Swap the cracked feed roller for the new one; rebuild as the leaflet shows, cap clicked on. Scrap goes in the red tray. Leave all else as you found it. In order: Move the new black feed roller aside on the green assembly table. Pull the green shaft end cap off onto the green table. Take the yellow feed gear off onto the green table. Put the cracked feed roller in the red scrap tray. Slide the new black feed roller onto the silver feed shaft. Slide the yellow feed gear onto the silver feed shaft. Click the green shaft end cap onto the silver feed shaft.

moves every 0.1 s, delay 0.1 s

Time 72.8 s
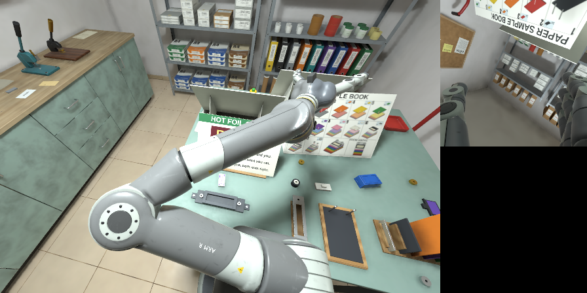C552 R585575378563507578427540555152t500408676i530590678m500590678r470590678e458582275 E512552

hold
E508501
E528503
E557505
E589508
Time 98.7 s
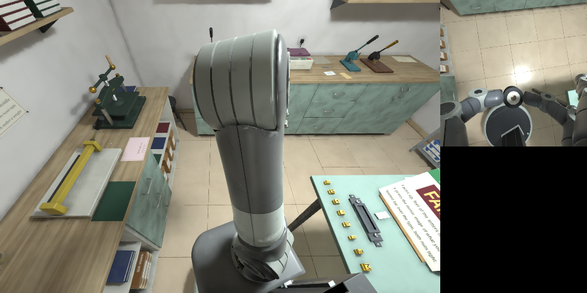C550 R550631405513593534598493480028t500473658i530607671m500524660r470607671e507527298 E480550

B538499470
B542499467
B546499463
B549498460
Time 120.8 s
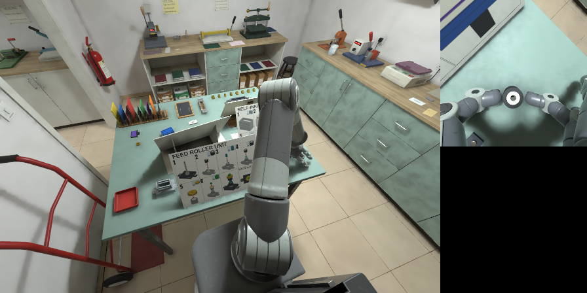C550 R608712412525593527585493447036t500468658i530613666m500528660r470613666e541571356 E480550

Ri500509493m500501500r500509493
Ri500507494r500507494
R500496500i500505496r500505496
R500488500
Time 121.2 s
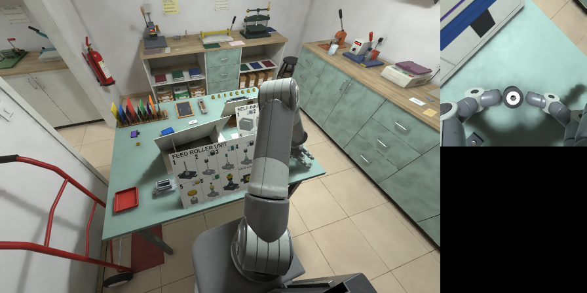C550 R608712412525593527585493447038t500468658i530623658m500529660r470623658e541571355 E480550

R496478498500499501500t500506499m500495500
R489469496499498501500
R481464493499497501500
R474462492498495501500t500499500m500499500
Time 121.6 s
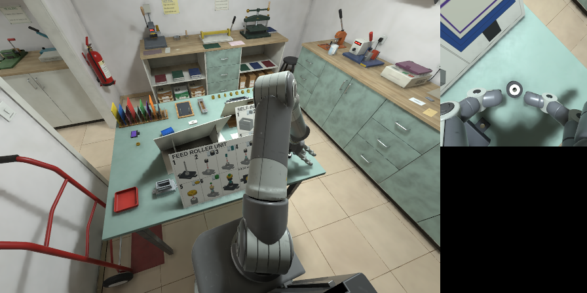C550 R603699410523593527586494450029t500472658i530625657m500525660r470625657e534562350 E480550

R473462490498495501500t500499500i500498502m500498499r500498502
R472463490498495502500t500501500i500500499m500499500r500500499
R470465489497495502500t500501499i500499500m500498499r500499500
R468469488497495502500i500498502m500498500r500498502
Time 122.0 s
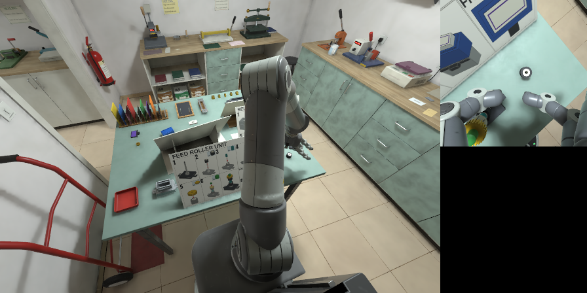C550 R592685407519594527590494456028t500472658i530623659m500524659r470623659e526552343 E480550

R464479488498495501500t500501500i500503497m500499500r500503497
R464493488498495501500t500501500i500502498m500499500r500502498
R469503489498496501500t500502501i500505495m500501501r500505495
R478508493498497501500
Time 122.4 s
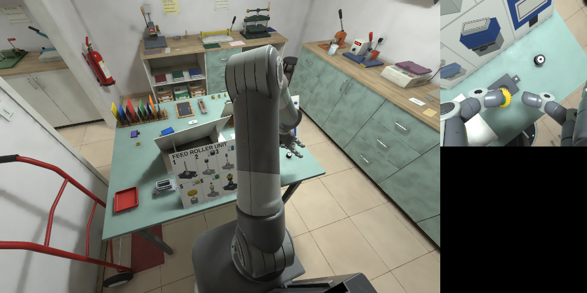C550 R576678401516595526593495464026t500473657i530619662m500522659r470619662e516543332 E480550

R488507496i500503497r500503497
Ri500503497r500503497
hold
R500500500i500503497r500503497
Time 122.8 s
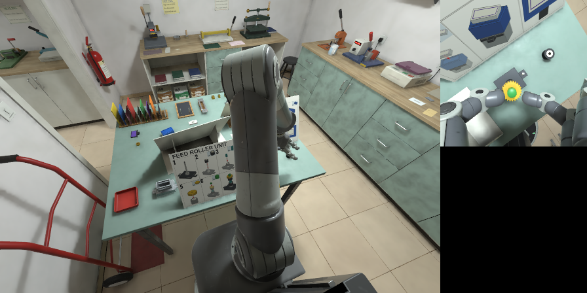C550 R573680399515596525593495465025t500474658i530617663m500523660r470617663e515543332 E480550

Ri500503497r500503497
R500502500t500501499i500507494m500498499r500507494
R500507500t500503499i500506495m500495498r500506495
R500512500t500502499i500508493m500498499r500508493
R499514500t500504499i500503497m500495498r500503497
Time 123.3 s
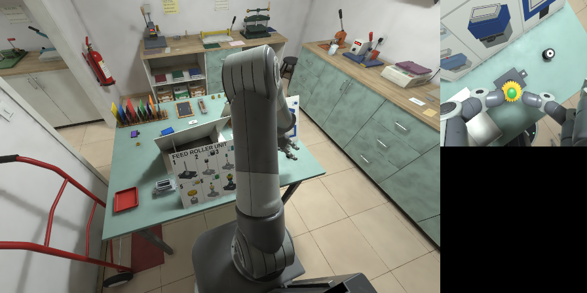C550 R572682400515596525593495465022t500476657i530620662m500521659r470620662e516544334 E480550

R500512500t500500501i500505496m500501501r500505496
R500509500
R500506500r500503497
Ri500505496r500505496
